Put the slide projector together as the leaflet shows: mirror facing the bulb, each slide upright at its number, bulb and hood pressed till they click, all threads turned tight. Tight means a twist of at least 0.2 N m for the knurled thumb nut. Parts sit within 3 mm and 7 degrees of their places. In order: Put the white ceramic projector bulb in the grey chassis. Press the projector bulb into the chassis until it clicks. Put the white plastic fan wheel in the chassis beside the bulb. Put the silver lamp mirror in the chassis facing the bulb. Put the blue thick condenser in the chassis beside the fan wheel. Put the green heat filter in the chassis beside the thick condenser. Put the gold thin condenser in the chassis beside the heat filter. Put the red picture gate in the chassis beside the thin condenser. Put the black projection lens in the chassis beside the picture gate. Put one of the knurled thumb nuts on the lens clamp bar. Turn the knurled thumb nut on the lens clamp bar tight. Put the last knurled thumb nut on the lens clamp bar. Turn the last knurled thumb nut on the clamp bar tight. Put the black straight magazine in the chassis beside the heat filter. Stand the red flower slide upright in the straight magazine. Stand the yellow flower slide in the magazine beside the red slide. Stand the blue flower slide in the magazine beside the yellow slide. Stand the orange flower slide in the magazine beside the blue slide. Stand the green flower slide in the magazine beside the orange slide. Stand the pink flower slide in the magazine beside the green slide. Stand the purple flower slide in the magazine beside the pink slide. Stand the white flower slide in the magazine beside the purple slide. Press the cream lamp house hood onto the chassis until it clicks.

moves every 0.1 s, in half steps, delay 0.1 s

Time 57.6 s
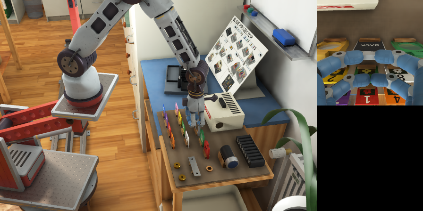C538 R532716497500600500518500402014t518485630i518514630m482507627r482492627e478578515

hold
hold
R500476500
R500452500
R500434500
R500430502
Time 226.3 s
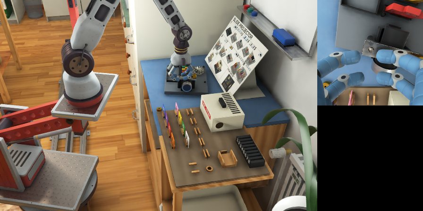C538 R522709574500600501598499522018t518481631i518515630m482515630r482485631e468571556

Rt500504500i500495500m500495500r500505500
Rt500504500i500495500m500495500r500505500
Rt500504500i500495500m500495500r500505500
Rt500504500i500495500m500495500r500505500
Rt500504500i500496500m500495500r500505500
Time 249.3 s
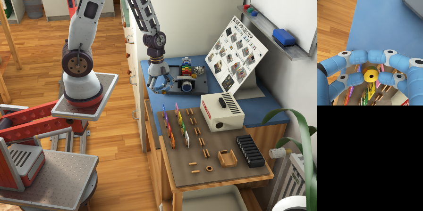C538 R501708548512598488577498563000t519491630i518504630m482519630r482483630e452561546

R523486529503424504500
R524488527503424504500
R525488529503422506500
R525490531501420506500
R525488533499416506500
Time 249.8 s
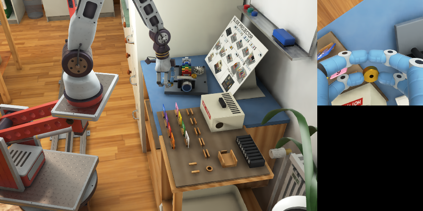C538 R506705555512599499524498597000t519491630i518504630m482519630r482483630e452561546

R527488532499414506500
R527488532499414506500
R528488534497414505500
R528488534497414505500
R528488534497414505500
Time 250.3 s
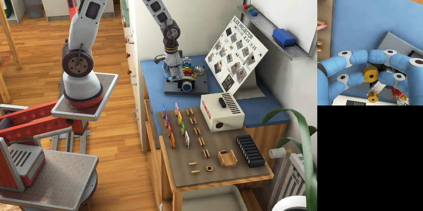C538 R513701565505600504448500585000t519491630i518504630m482519630r482483630e455563548

R526488535494414503500
R526490535494416501500
R525492533494420501500
R520504525496438501500
R513516516498458500500
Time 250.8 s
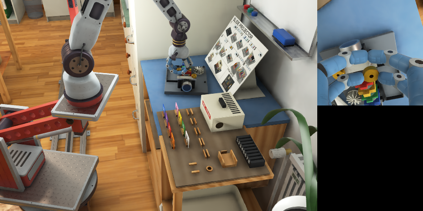C538 R520699574500600500402500522000t519491630i518504630m482519630r482483630e461566554

R505516507500478500500
hold
R500500500
hold
Rt500502499
R500500500501500504500
R502504500506500511500
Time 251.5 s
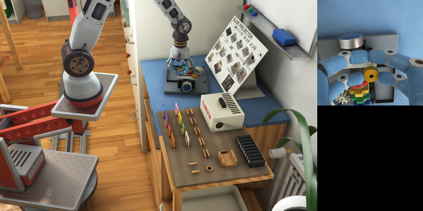C538 R521701575500600500401500512000t519491630i518504630m482519630r482483630e463567555

R504506501511500517500
R502508502513500518500
R502506502511500517500
hold
R500500500502500502500t500501499
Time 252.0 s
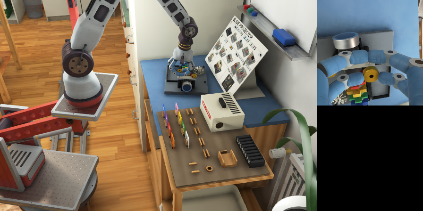C538 R521703575486599508402486511000t519491630i518504630m482519630r482483630e469571553

hold
hold
hold
R500504498500500502500
R500508498501500506500
R500510500501500508500
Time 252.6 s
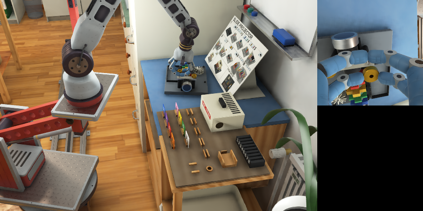C538 R521703575485598509402484511000t519491630i518504630m482519630r482483630e470571553

R500510500501500508500
R502510500501500508500
R502510500503500508500
R500510500
R500510500500500502500
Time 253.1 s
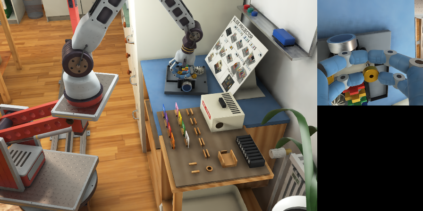C538 R521706575478597511403477511000t519491630i518504630m482519630r482483630e474574553

R500510500
R500510500
hold
R500500500
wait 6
R496500501500522500500
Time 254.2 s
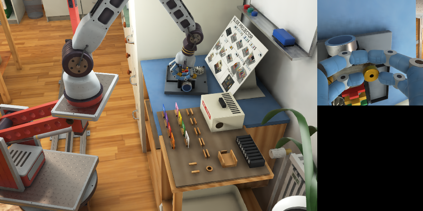C538 R521708575477597511404476511000t519491630i518504630m482519630r482483630e476576553

R494500499500544500500
R492500499500552500500
R492500501500552500500
R492500503500552500500
R494500503500550500500
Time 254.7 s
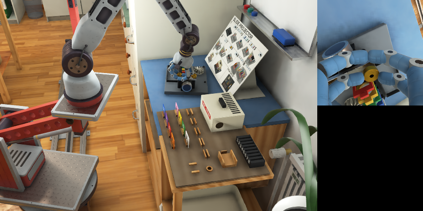C538 R520708576483597518413476543000t519491630i518504630m482519630r482483630e473573551

R494500503500550500500
R495500505500552500500
R495500505500552500500
R495500505500552500500
R495500505500552500500
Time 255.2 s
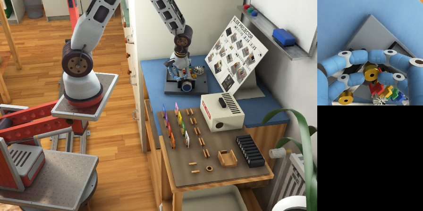C538 R518708577493597524443476579000t519491630i518504630m482517629r482484630e469570550

R495500507500552500500
R497500507500550500500
R497500509502550500500
R497500509502552500500
R497500509500552500500
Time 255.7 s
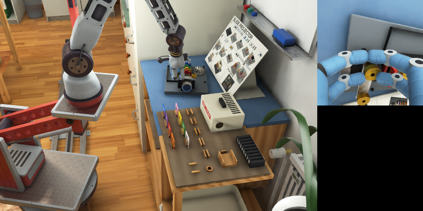C538 R518708579507597525491476597000t519491630i518504630m482516629r482484629e464567551

R499500508500550500500
R501500508500546500500
R501498504500530500500
hold
R500496500
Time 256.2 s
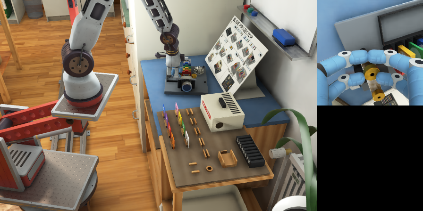C538 R518708580515597521527476593000t519491630i518504630m482516629r482484630e462566553

hold
hold
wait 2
Rt500498500i500503500m500502501r500499500
Rt500489501i500514501m500506501r500494501
Rt500484501i500521501m500509501r500490501
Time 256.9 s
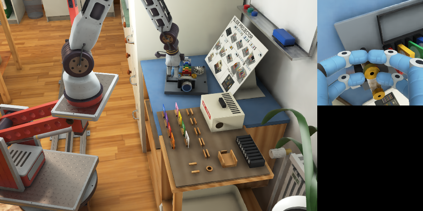C538 R518707580515597521527476593004t519488630i518508630m482518630r482483630e461566553

Rt500485502i500519501m500508501
Rt500492501i500512500
Rt500498500i500504499
Rt500500499i500501500
hold
hold
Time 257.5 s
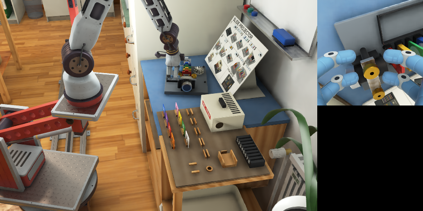C538 R518707580515597521527476593037t519474631i518526631m482526630r482474631e461566553

hold
R504502501495500505500
R510504500486500512500
R514506500482500515500
R514506498480500513500
R512506498482500513500
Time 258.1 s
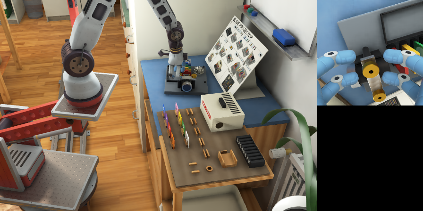C538 R520708580507599511528488595037t519474631i518526631m482526631r482474631e464568555

R512506498484500513500
R508504499489500508500
R502502502494500503500
R500500500
hold
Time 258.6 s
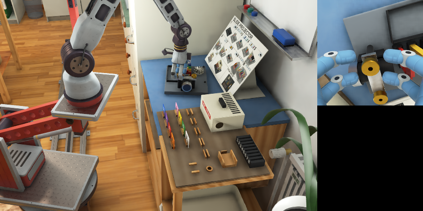C538 R522709579500600500529500596037t519474631i518526631m482526631r482474631e468571559

R500500500500496500500t500502500i500498500m500499500r500501500
R500500500500460500500t500506500i500495500m500495500r500505500
R500500500500418500500t500509500i500492500m500492500r500508500
R500500500500396500500t500510500i500495500m500490500r500511500
R498500502500392500500i500495500m500495500r500505500
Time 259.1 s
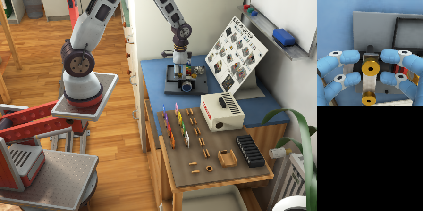C538 R522709579500600500489500599024t519481631i518520631m482520631r482480631e468571559

R498500500500392500500t500500499i500495500m500495500r500505500
R500500500500392498500t500499500i500495500
R500500500500392498500t500497500i500499500m500499500r500501500
R500500502500390500500t500501499i500496498m500496498r500504498
R500500500500390500500t500502500i500499500m500499500r500501500
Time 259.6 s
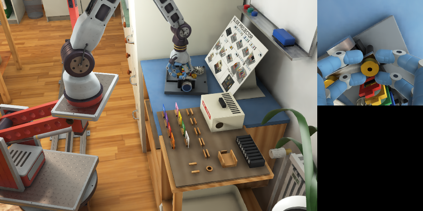C538 R522709579500600500410500544016t519483631i518515631m482514631r482486631e468571559

R500500500500396498500t500501499i500497499m500498499r500502499
R500500500500432498500t500503499i500495498m500496498r500504498
R500500500500474500500t500501501i500501501m500501501r500499501
Rt500501501i500502501r500498501
hold
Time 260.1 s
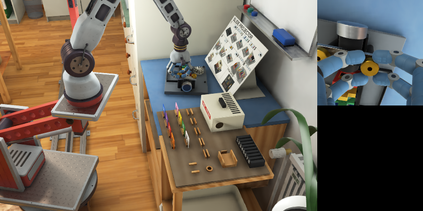C538 R522709579500600500401500484011t519486631i518513630m482512630r482488630e468571559

Rt500501500i500499500m500499500r500501500
R500500500500506500500t500505500i500495500m500495500r500505500
R500500500500512500500t500505500
R500500500500514500500t500505500i500495500m500495500r500505500
R500500500500514500500t500504500i500495500m500495500r500505500
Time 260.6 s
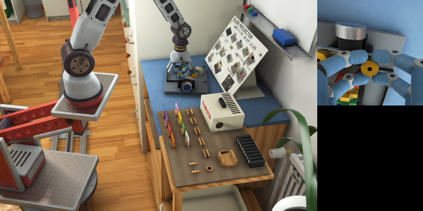C538 R522709579500600500401500490003t519490631i518509631m482509631r482491630e468571559

R500500500500514500500t500504500i500495500m500495500r500505500
R500500500500518500500t500504500
R500500500500552500500t500502499i500496498m500496498r500504498
R500502500500592500500t500504496i500492495m500492495r500508495
R500502500500614502500t500506496i500490494m500489494r500510494
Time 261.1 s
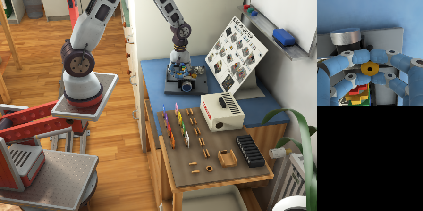C538 R522709579500600500402500522000t519493631i518506631m482506632r482494631e468571559

R500500500500618502500t500506496m500490494
R500500500500618500500
R500500500500618500500
R500500500500618502500
R500500498500618502500
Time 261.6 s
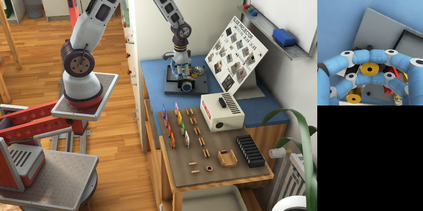C538 R522709579500600500474500597000t519494630i518505631m482506631r482495630e468571559

R500500498500618500500
R500500500500618500500
R500500500502618500500
R500500498502618500500
R500500498500618502500
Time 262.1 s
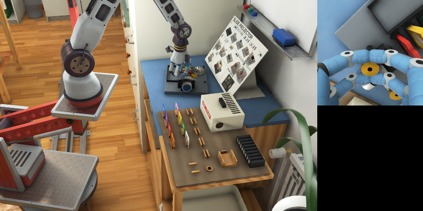C538 R522709579500600500574500567000t519494630i518505631m482506631r482495630e468571559

R500500500500618502500
R500500500500618500500
R500500500500618500500
R500500500500618500500
R500500498500618500500
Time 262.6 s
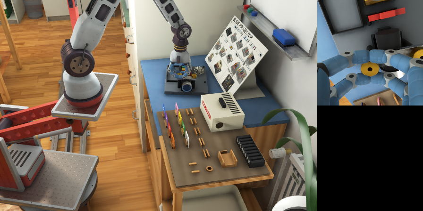C538 R522709579500600500593500464000t519494630i518505631m482506631r482495630e468572559

R500500498502618500500
R500500500502618500500
R500500500500618502500
R500500500500618502500
R500500500500618500500
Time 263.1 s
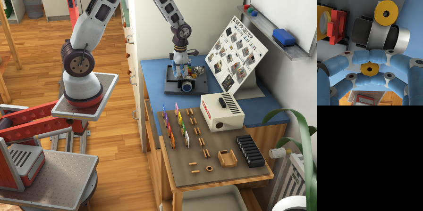C538 R522709579500600500511500401000t519494630i518505631m482506631r482495630e468571559

R500500500500618500500
R500500500500618500500
R502500500500614500500
R502500500500574500500
R500500498500528500500
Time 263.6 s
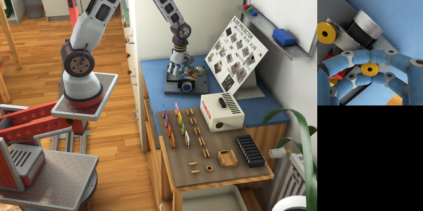C538 R522709579500600500419500441000t519494630i518505631m482506631r482495630e468571559

hold
R502500500
R502500500500494500500
R502500500500458500500t500503498i500495497m500494496r500505497
R500500498500414500500t500497499i500502498m500502498r500498498
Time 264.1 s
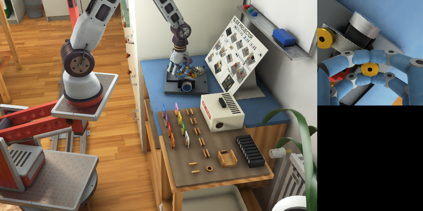C538 R522709579501600499419500442000t519494630i518505631m482506631r482495630e468571559

R500500498500390500500t500493500i500508500m500507500r500493500
R500500498500386500500t500493500i500508500m500508500r500493500
R502500500500386500500t500495501m500507501r500494501
R500500500500386500500
R500500500500388500500m500501500
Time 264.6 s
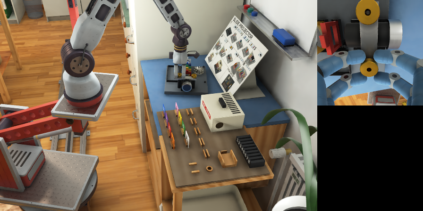C538 R522709579500600500516500401012t519486631i518513630m482514631r482486631e468572559

R500500500500388500500
R500500500500388498500
R500500500500388498500
R500500500500386500500
R500500500500386500500
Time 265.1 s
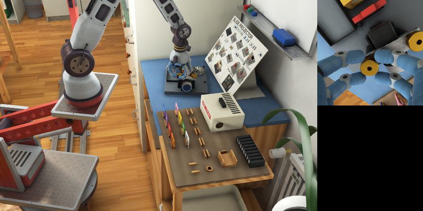C538 R522709579500600500594500465012t519486631i518514630m482514631r482486631e468571559

R500500500500388500500
R500500500500388500500
R500500500500388500500
R500500500500386498500
R500500500500386498500
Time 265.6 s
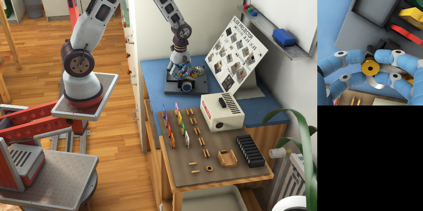C538 R522709579500600500584500555012t519486631i518514630m482514631r482486631e468572559

R500500500500388500500
R500500500500388500500
R500500500500388498500
R500500500500388498500
R500500500498386500500
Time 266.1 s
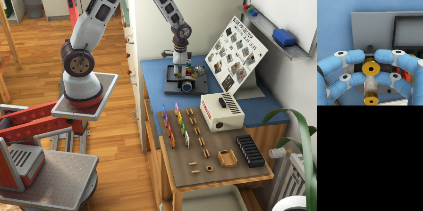C538 R522709579500600500494500600012t519486631i518514630m482514631r482486631e468571559

R500500500498386500500
R500500500500388498500
R500500500500388498500
R500500500500388500500
R500500502500388500500
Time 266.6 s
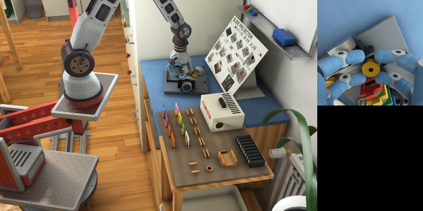C538 R522709579500600500410500544012t519486631i518514630m482514631r482486631e468571559

R500500500500392500500
R500500500500428500500
hold
R500500500500496498500
hold
